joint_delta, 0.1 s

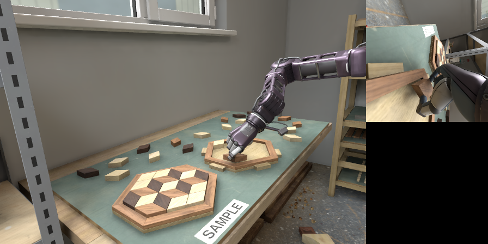R joints 83 42 -106 116 30 -51 30, 520 -64 40, 43 -26 -87, 51 86 0, 21, tips 13 16 91, 14 61 92, 5 37 53, -8 34 48, -18 34 44. Torso joints 589. Base. Camera 536 667 359, 18 -95 -26, -98 -18 -5

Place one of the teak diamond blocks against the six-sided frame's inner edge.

R489497500494487502504485t500506498i501492497m500500500r500500500l500500500 B500500500
